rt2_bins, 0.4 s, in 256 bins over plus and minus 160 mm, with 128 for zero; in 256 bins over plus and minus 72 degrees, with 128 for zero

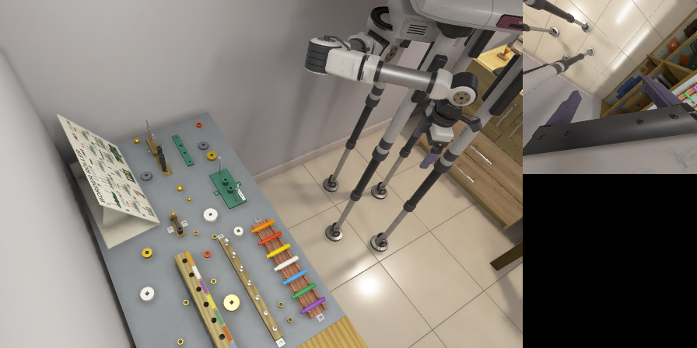R 134 403 287, 0 0 -100, 0 100 0, 110. Base. Camera 605 1138 1056, -2 -59 -81, -99 -10 10

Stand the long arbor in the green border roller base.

0 128 128 128 128 128 128 0 137 137 130
